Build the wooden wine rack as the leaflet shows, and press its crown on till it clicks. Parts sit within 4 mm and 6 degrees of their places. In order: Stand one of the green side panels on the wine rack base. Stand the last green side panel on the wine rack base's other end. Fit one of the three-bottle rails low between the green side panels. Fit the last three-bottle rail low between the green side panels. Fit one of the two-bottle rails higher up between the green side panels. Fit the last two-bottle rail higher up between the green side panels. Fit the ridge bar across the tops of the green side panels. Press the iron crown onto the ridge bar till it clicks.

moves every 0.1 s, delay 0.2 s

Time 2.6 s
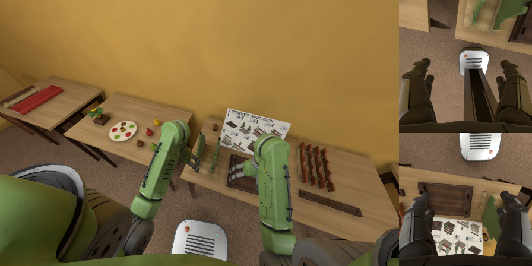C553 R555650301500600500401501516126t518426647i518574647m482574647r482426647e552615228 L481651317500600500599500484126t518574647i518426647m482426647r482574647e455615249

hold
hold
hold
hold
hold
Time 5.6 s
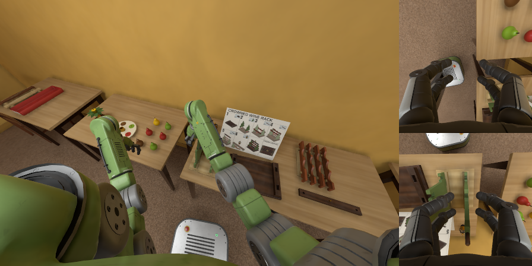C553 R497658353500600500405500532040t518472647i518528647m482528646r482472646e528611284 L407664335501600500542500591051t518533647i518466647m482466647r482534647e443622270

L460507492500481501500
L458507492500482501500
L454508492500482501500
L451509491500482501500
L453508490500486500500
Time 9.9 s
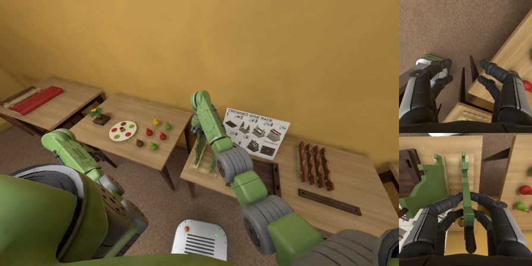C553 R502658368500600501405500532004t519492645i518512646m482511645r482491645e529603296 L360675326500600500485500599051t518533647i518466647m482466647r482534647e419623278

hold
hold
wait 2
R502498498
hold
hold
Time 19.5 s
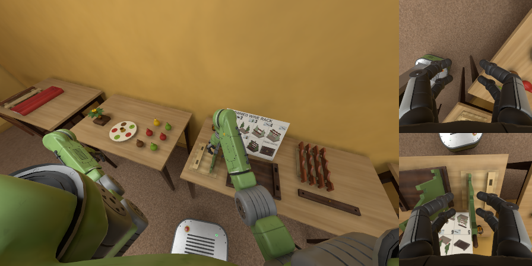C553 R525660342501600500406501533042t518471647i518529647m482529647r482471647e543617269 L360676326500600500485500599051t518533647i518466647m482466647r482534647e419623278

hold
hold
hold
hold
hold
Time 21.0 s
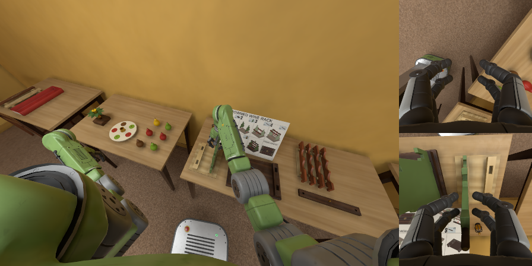C553 R527669358500600500405500533023t518481647i518520647m482520647r482480647e542616283 L360675326500600500485500599051t518533647i518466647m482466647r482534647e419623278

Rt500505500i500495500m500495500r500505500
Rt500505500i500495500m500495500r500505500
Rt500505500i500495500m500495500r500505500
R501499499t500500499i500499500m500500499r500503500
R501494499t500519490i500473485m500473485r500526485
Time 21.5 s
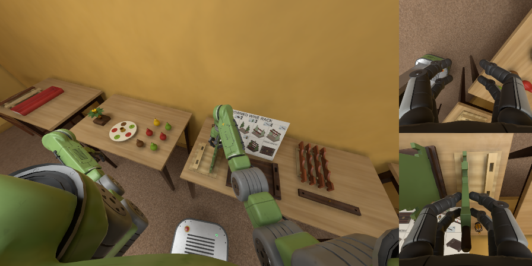C553 R527670360500600500405500533010t518488647i518514647m482514647r482487647e542616284 L360675326500600500485500599051t518533647i518466647m482466647r482534647e419623278

R501488499t500535476i500452462m500453463r500547462
R501480499t500544462i500444440m500445442r500554440
R501476498t500543463i500445441r500553442
R501478498t500542464i500445442m500446444r500553444
R501483498t500541466r500552446
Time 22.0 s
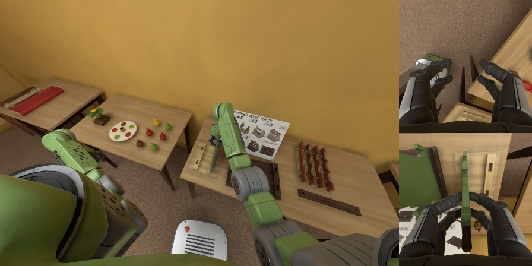C553 R527665360500600500405500533004t518491645i518511646m482511645r482491645e542614284 L360675326500600500485500599051t518533647i518466647m482466647r482534647e419623278

R501490499
hold
hold
hold
R505493503
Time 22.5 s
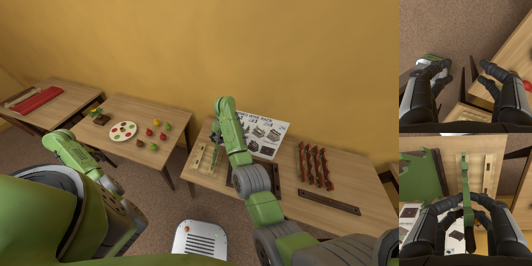C553 R528659360500600500405500533004t518492644i518512646m482511645r482491645e542611285 L360675326500600500485500599051t518533647i518466647m482466647r482534647e419623278

R511486508
R518477514
R524471518
R527465522
R529461523500499500500
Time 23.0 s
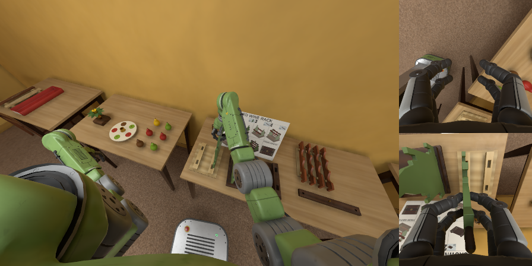C553 R532654364500600500405500533004t518492644i518512646m482511645r482491645e543607289 L360675326500600500485500599051t518533647i518466647m482466647r482534647e419623278

R530459523
R529459522501499501500
R531458521i500445441
R533459518
R536463513501499500500
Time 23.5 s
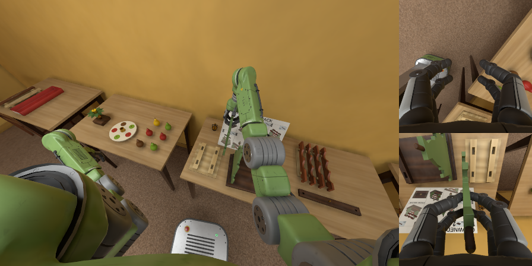C553 R545636375500600500405500532004t518492644i518512646m482511645r482491645e550589301 L360675326500600500485500599051t518533647i518466647m482466647r482534647e419623277

R539468508
R542479499500499501500
R543490489500499501500
R543503479
R543512472501499500500
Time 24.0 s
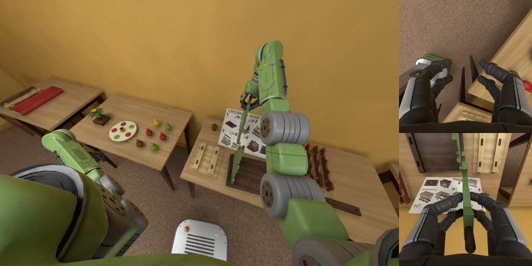C553 R564617383499600500405498530004t518491644i518512646m482511645r482491645e560572308 L360675325500600500485500599051t518533647i518466647m482466647r482534647e419623277

R540519467
R537522465500499500500
R535524464t501540467i500445440r500552447
R534525463499499501500
R533525463499498501500
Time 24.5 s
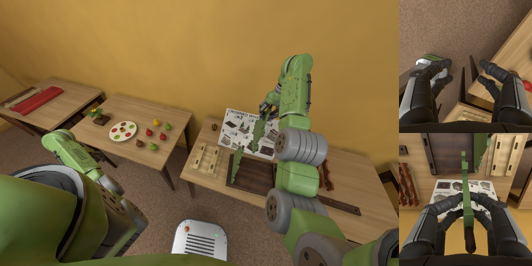C553 R588624369497600501404497528004t518491644i518512646m482511645r482491645e569581296 L359675326500600500485500599051t518533647i518466647m482466647r482534647e419623278

R533526463
R532525462
R531525462500499500500
R531525462e508514476
R531525462
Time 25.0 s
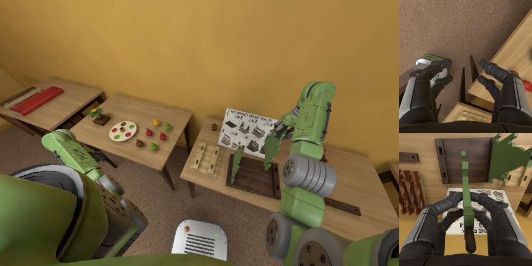C553 R606638350496600501404496526004t519492644i518512646m482511645r482491645e575593282 L359675326500600500485500599051t518533647i518466647m482466647r482534647e419623278

R530524463499500501500
R528524465
R523522471
R516519478
R508517488
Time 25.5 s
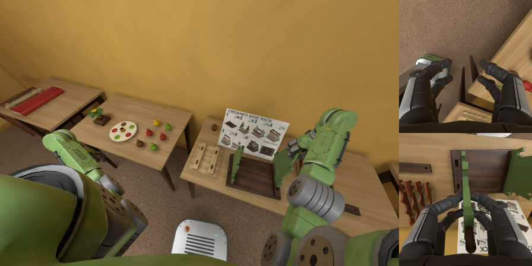C553 R622653331495600501403495525004t519492644i518512646m482511645r482491645e579602270 L359676326500600500485500599051t518533647i518466647m482466647r482534647e419623278

R503516495
R500509499t499540468m500445443
hold
hold
hold
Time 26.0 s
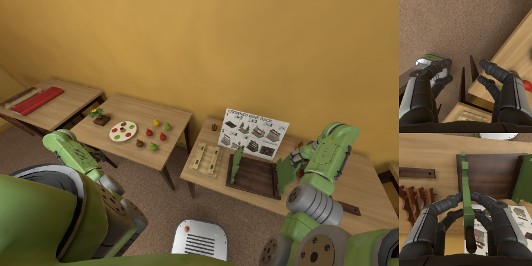C553 R626662325495600500403495525004t519492644i518512646m482511645r482491645e580607266 L359676326500600500485500599051t518533647i518466647m482466647r482534647e419623278

hold
hold
R500500499500499500500
R500501499
R500503498
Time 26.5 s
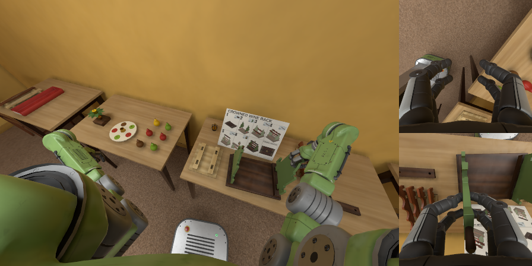C553 R626662325495600500403495525004t518491644i518512646m482511645r482491645e580607266 L359676326500600500485500599051t518533647i518466647m482466647r482534647e419623278

R501504498
R500504499
R500504499
R500504499
R500504499
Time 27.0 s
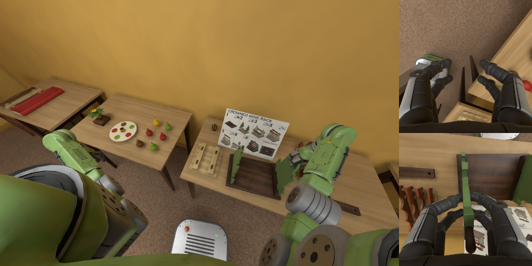C553 R627664325495600500403495525004t518491644i518512646m482511645r482491645e580608266 L359676326500600500485500599051t518533647i518466647m482466647r482534647e419623278

R500504499
R500505498
R500505498i500445439r500552448
R500504499
R500504499
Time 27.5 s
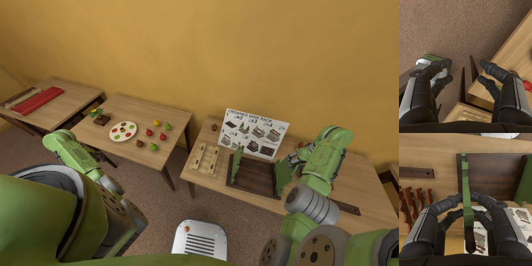C553 R626667325495600500403495524004t518491644i518512646m482511645r482491645e579610266 L359676326500600500485500599051t518533647i518466647m482466647r482534647e419623278

R500504499
hold
R500502499
hold
hold
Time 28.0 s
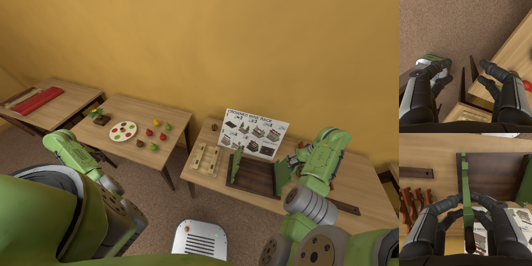C552 R627669325495600501403495525004t518491644i518512645m482511645r482491645e580611267 L359676326500600500485500599051t518533647i518466647m482466647r482534647e419623278

R501502499500500500500t500523487i500463475m500464477r500533479
Rt500499500i500499500m500499500r500501500
R500502499i500501500m500501500r500499500
Rt500499500i500501500m500501500
Rt500499500i500501500m500501500r500500499
R500500498t500498500i500501500m500501500r500499500
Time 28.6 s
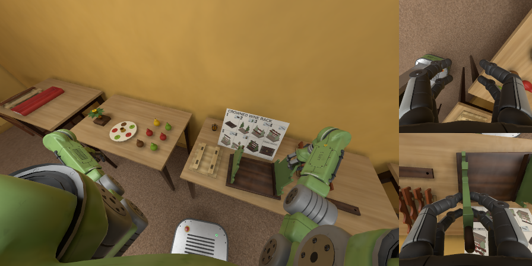C552 R627669325496600501403495525008t518489645i518514646m482513646r482489646e580611267 L359676326500600500485500599051t518533647i518466647m482466647r482534647e419623279

R500492498t500490501i500508500m500508500r500489501
R501484499t500483501i500516500m500516500r500481501
R501481501500500499500t500486501i500513500m500513500r500484501
R502482506500500498500r500491500
R503488516
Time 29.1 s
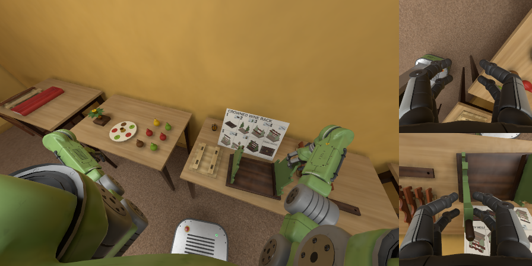C553 R627665325495600501403495525032t518476646i518524646m482524646r482476646e579610266 L359676326500600500485500599051t518533647i518466647m482466647r482534647e419623278

R505494526500500498500
R506494533500500498500t500499500
R505490534500500498500t500502500i500498500m500498500r500502500
R502490527t500504500i500495500m500496500r500504500
R498493518
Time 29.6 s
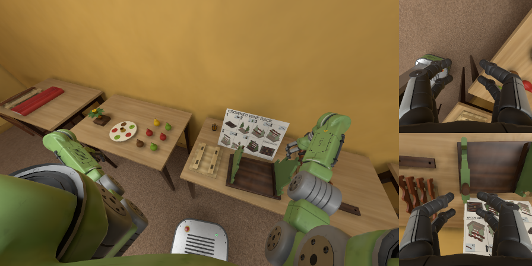C553 R629660338499600500403499524042t518471646i518529646m482529646r482471646e583605275 L359676326500600500485500599051t518533647i518466647m482466647r482534647e419623278

R498495508t500504500i500495500m500496500r500504500
Rt500504500i500495500m500496500r500504500
Rt500504500r500504500
Rt501500500i500499500m500500501r500500501
Rt500510497i500486495m500486496r500514496
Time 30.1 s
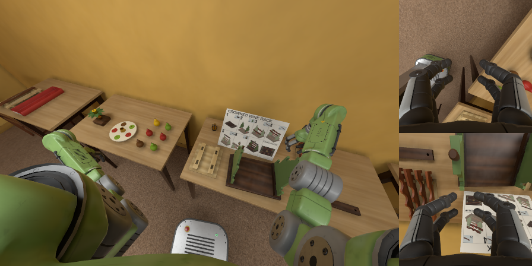C553 R629657345500600500403500525030t518477646i518523646m482524646r482476646e585601281 L359676326500600500485500599051t518533647i518466647m482466647r482534647e419623278

Rt500502500i500497500m500498500r500503500 B502496500
Rt500512496i500483494m500483494r500517494 B504488500
Rt500496502i500506503m500505502r500495502 B507478501
Ri500507502m500505502 B510470501
R506503499 B513462501
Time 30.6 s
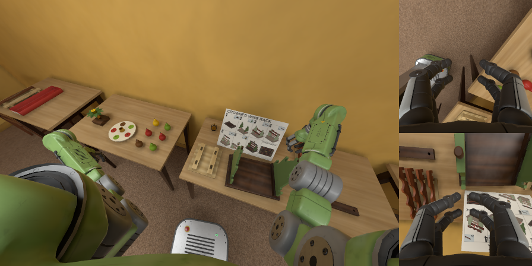C553 R630656345500600500403500525008t518487644i518511643m482512644r482488644e586601281 L360676326501600500485500599051t518533647i518466647m482466647r482534647e420623278

Rt500497501 B516455501
B518449501
B519445501
B520441502
B522438502
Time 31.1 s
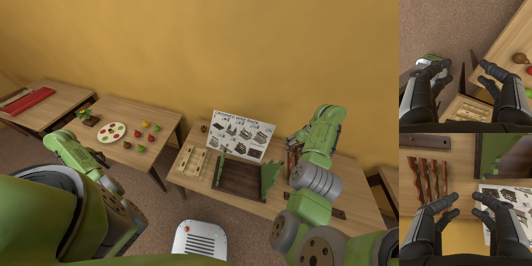C553 R629657345500600500403500525024t518480647i518520646m482520646r482480647e585602282 L360676326500600500485500599051t518533647i518466647m482466647r482534647e419623278

B523436502
B522436501
B522436501
B521438502
B520442502
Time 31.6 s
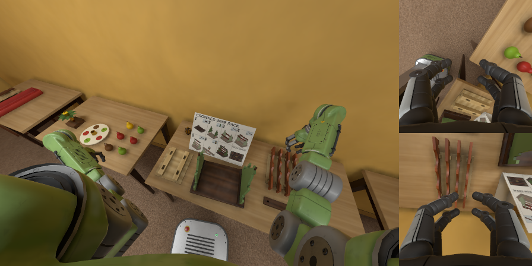C553 R629657345500600500403500525024t518480647i518520646m482520646r482480647e585602282 L359676326500600500485500599051t518533647i518466647m482466647r482534647e419623278

B519446501
B517451501
B515458501
B512466501
B509473501
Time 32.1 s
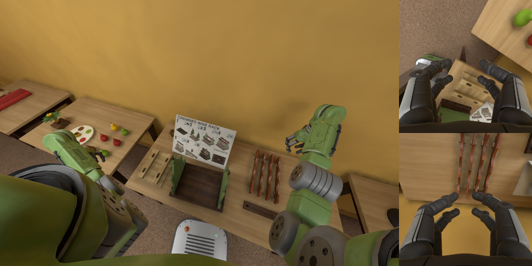C553 R628657345499600500403499525024t518480647i518520646m482520646r482480647e581602281 L359675326500600500485500599051t518533647i518466647m482466647r482534647e415623277

B506481501
B504490500
hold
hold
hold
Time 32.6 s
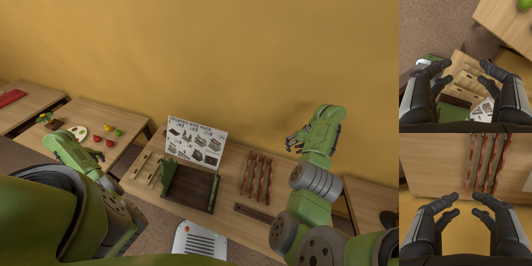C553 R628657345499600500403499525024t518480647i518520646m482520646r482480647e583602281 L358675326500600500485500599051t518533647i518466647m482466647r482534647e417623278

hold
hold
hold
hold
hold
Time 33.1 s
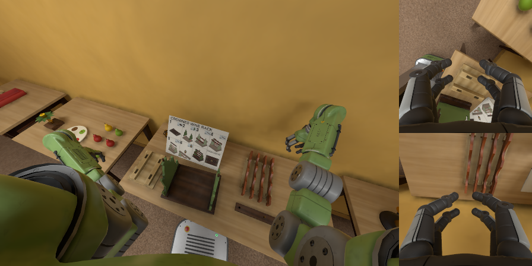C553 R629657345500600500403500525024t518480647i518520646m482520646r482480647e585602281 L359676326500600500485500599051t518533647i518466647m482466647r482534647e419623278

hold
hold
R499508497
R498519495500501500500
R496531493500502500500
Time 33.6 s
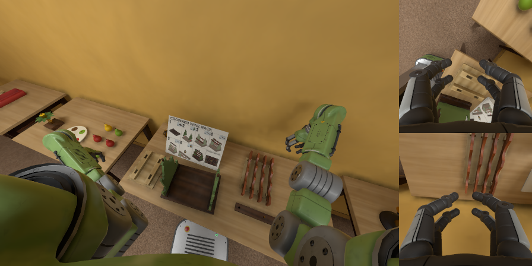C553 R629657345500600500403500525024t518480647i518520646m482520646r482480647e585602281 L359676326500600500485500599051t518533647i518466647m482466647r482534647e419623278

R495540491500503500500
R493547488500505500500
R493551486500506500500
R492553486501506499500
R492552487501506499500
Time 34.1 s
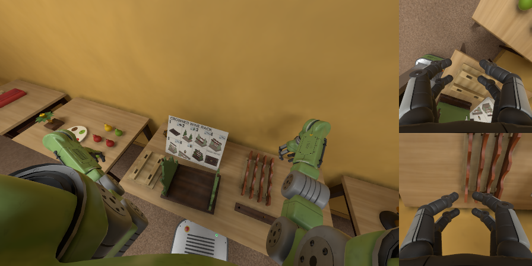C553 R625678340500600499405500530024t518480647i518520646m482520646r482480647e582612278 L359676326500600500485500599051t518533647i518466647m482466647r482534647e419623278

R492549487500505500500
R494544489500503500500
R496534492
R497523494501501500500
R498511496
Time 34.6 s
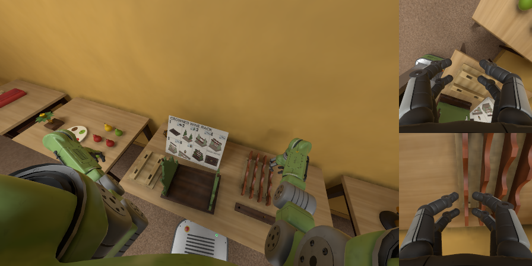C553 R622704334500600499408500538024t518480647i518520646m482520647r482480647e579624273 L359676326500600500485500599051t518533647i518466647m482466647r482534647e419623278

hold
hold
hold
R501505499t500501500i500499500m500499500r500501500
R501512499
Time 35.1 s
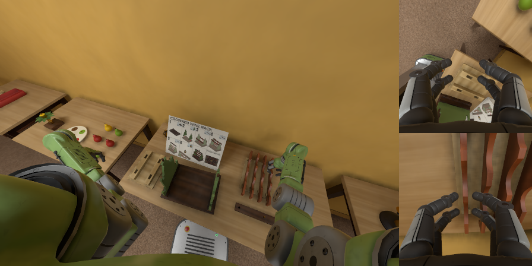C553 R621709333500600500408500539024t518480647i518520646m482520647r482480647e578627272 L359676326500600500485500599051t518533647i518466647m482466647r482534647e419623278

R501518499
R501521500t500503500i500498500m500498500r500502500
R500520499t500506500i500496500m500495500r500505500
R500514499i500496500
R500507499t500506500i500496500m500495500r500505500
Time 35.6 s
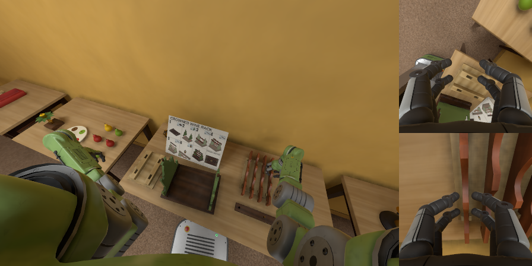C553 R621716333500600500408500539022t518481647i518519646m482519646r482481647e580627274 L359676326500600500485500599051t518533647i518466647m482466647r482534647e419623278

R500501499t500506500i500496500m500495500r500505500
Rt500506500i500496500m500495500r500505500
Rt500500499i500496500m500500499r500505500
R500500499t500500499i500501500r500505500
R500499499t500521489i500474487m500472486r500525486
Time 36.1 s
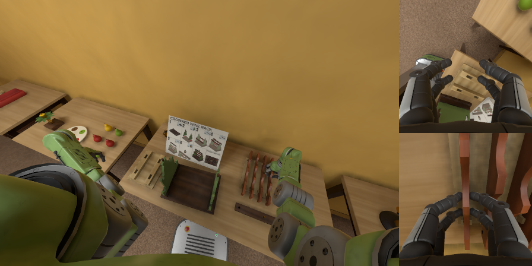C553 R621720334500600500408500539009t518489648i518514647m482514647r482488647e580628275 L359676326500600500485500599051t518533647i518466647m482466647r482534647e419623278

R500494499t500538475i500453464m500452464r500545463
R500488499t500546461i500444442m500443442r500554440
R500481499r500553442e497495497 Le500501501
R500477499m500444443r500552444e497493497 Le500502501
R501479500500500500500t500543463r500552445
R500485499t500542464
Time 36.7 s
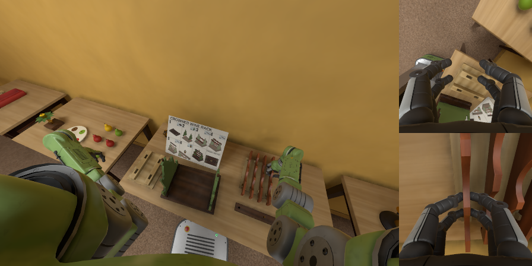C553 R621716333500600500408500539004t518492645i518512646m482512645r482492645e579628273 L359676326500600500485500599051t518533647i518466647m482466647r482534647e418624278

R500491499
hold
hold
hold
R493494498500499500500
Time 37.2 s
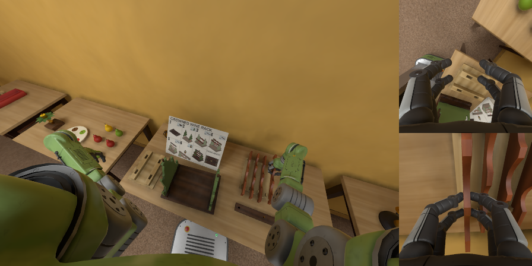C553 R621710334500600500408500539004t518492645i518513646m482512645r482492645e578627272 L359677326500600500485500599051t518533647i518466647m482466647r482534647e419625278

R485488496500498500500
R475481493500495500500
R467475491500491500500
R460472489500487500500
R456471487499485501500
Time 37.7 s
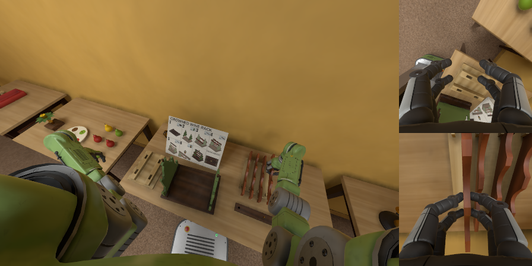C553 R615705332500600500406500535004t518492645i518513646m482512645r482492645e573628268 L359677326500600500485500599051t518533647i518466647m482466647r482534647e418625278

R454472487499483501500
R454474488499482501500
R455477490499481501500
R456479492499481501500t500542465i500445442
R457482496499481502500
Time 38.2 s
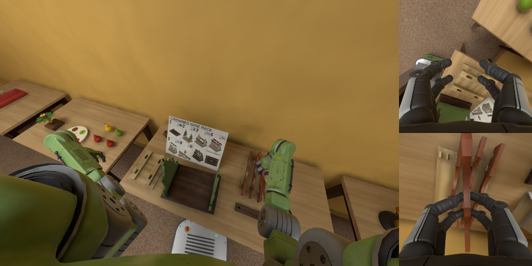C553 R594692327501600500401501511004t518492645i518513646m482512645r482492645e561628255 L359677326500600500485500599051t518533647i518466647m482466647r482534647e419625278

R456484500499480502500
R457487505499480501500
R458490508499481501500
R459492513499481501500
R460494515499481501500
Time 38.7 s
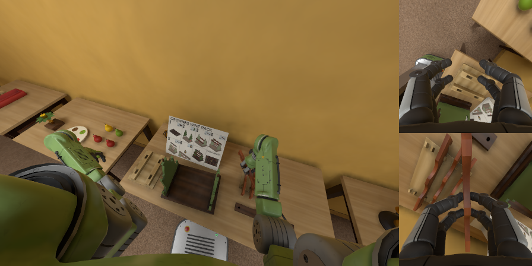C552 R570681325500600500403500475004t518492645i518512646m482512645r482492645e555625250 L359677326500600500485500599051t518533647i518466647m482466647r482534647e419625278

R461497518499481501500
R461499519499481501500
R461501519500481501500
R460502519500481501500
R458504518500482501500i500445441m500444444
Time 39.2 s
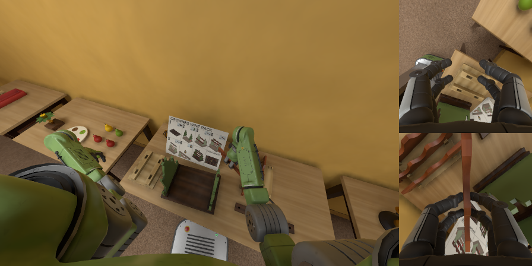C553 R546679334500600497420498440004t518492645i518512646m482512645r482492645e550623260 L360677326500600500485500599051t518533647i518466647m482466647r482534647e419625278

R456506516500482501500
R452508512500481501500
R449509508500481501500
R448511502501483501500
R447512497501485501500
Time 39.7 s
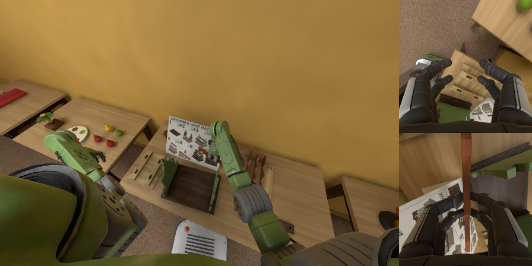C553 R521682344501600496446497416004t518492645i518512645m482512645r482492645e541621272 L360677326500600500485500599051t518533647i518466647m482466647r482534647e419625278

R449513493500486501500
R453514490500489501500
R462514489501494501500
R472514491
R485516494
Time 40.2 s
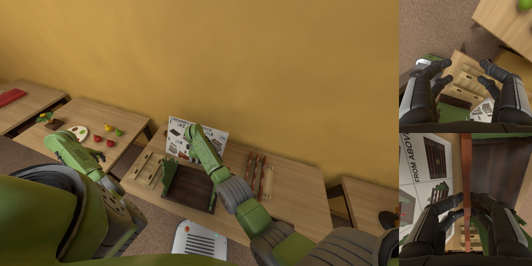C553 R494689342502600495472496404004t518492645i518512645m482512645r482492645e529620277 L360677326500600500485500599051t518533647i518466647m482466647r482534647e420625278

R496516497500500500500
R501510498
hold
Rt500542466i500445440
hold
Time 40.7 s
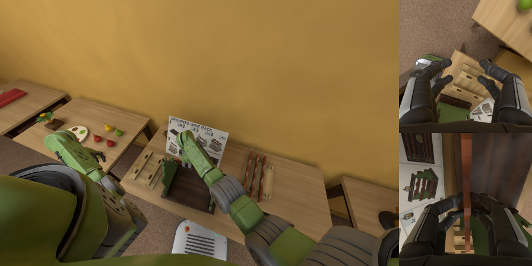C553 R485697340502600496474496404004t518492645i518512645m482512645r482492645e525621278 L360677326500600500485500599051t518533647i518466647m482466647r482534647e420625278

hold
R500500499500501501500
R499501499500502501500
R500502499
R501503499
R501504499
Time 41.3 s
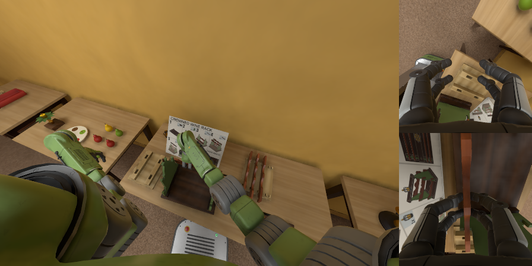C553 R485697340501600496472496404004t518492645i518512645m482512645r482492645e525622278 L360677326500600500485500599051t518533647i518466647m482466647r482534647e420625278

R501504499
R501504498
R501504498
R501504499
R501504499
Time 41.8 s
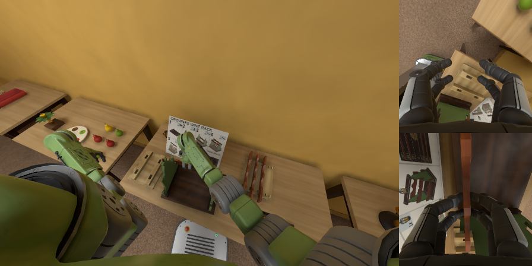C553 R485700340501600496472496404004t518492645i518512645m482512645r482492645e525622278 L360677326500600500485500599051t518533647i518466647m482466647r482534647e420625278

R501504498
R500504499
R500504499
R501504499
R501504499
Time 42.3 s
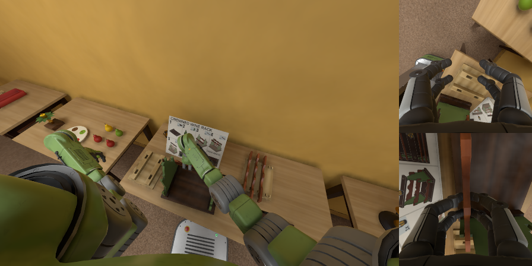C553 R485703340501600496472496404004t518492645i518512645m482512645r482492645e524623278 L360677326500600500485500599051t518533647i518466647m482466647r482534647e419625278

R501504499
R501504498
R501504498
R501504499
R501504499
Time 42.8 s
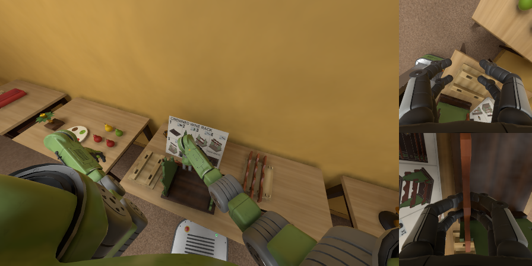C553 R485705340501600496472496404004t518492645i518512645m482512645r482492645e524623279 L360677326500600500485500599051t518533647i518466647m482466647r482534647e420625278

R501504499
R501503498t500542467i500446439
R501502498
hold
hold
